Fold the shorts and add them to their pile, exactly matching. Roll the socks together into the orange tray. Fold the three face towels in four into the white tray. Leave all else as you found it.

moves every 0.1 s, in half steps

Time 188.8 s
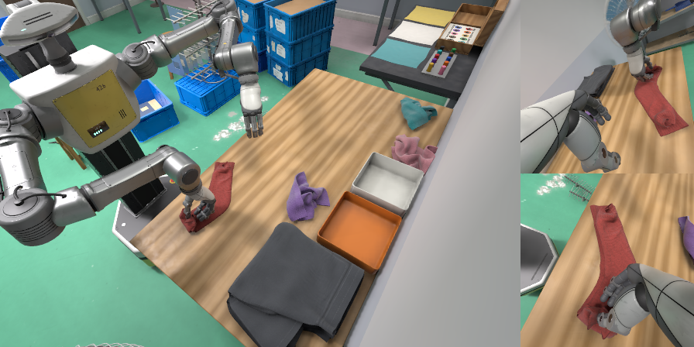C551 R432688365454582465565557550020t516533634i525568635m507569635r489569631e365618325 L482652431500600500484500599059t512487634i525412635m506411635r488411631e457601541

R498490501501500497500
R498480501504500494500t500498500i500502500m500504501r500502500
R498470501506500493500
R498466501507500491500t500498500i500502500m500500499r500502500
R498466501508500488500m500499499
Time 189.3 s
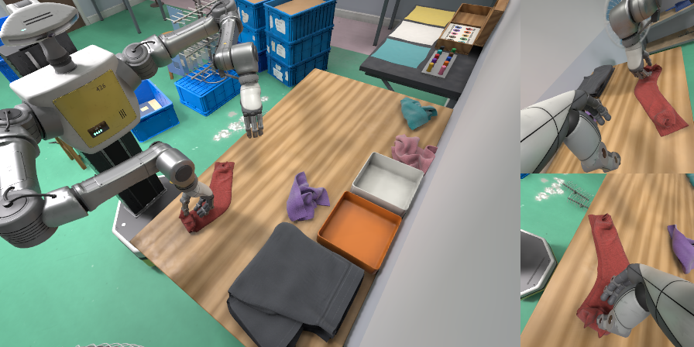C551 R432682365460586469568551552026t515530634i525571635m507573635r489571631e362616323 L482652431500600500484500599059t512487634i525412635m506411635r488411631e457601541

R496470500510500487500t500497500i500502500m500500499r500503500
R491478493512500486500m500501500r500502500
R484482489513500486500t500497500i500503500m500502500r500503500e458502474
R477484482514500483500e445502469
R469484474517500479500t500498500i500503500m500503500r500503500 Le502498495
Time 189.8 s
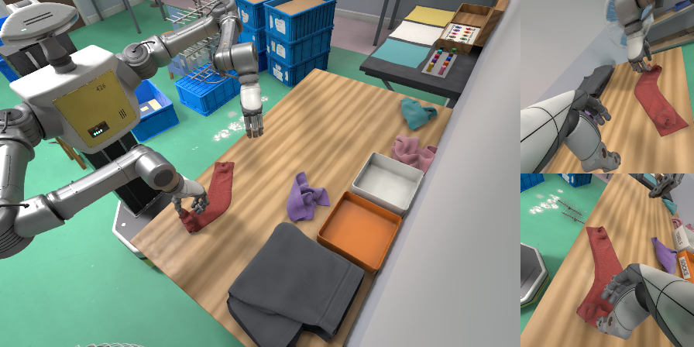C551 R430678363472594479574535557032t515527634i525575635m507575635r489575631e352615316 L482653431500600500484500599059t512487634i525412635m506411635r488411631e457601541

R461486469518498477500t500498500
R455484467519498474500t500497500i500503500m500503500r500503500
R452488464519498474500
R451488462520500476500t500497500i500502500m500502500r500502500
R450490460522498475500
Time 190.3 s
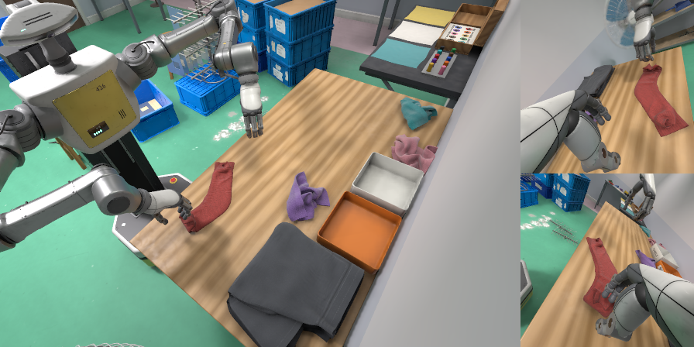C551 R420674355495600495578507562039t514523634i525578635m507578635r488579631e326619307 L482652431500600500484500599059t512487634i525412635m506411635r488410631e457601541

R450492460522498475500t500497500i500503500m500503500r500503500
R451492462520498476500r500502500
R454492465517500479500t500498500i500503500m500502500r500502500
R460494467516500482500t500498500m500502500r500502500
R467496473514498483500t500497500i500502500m500503500r500503500 L498498501
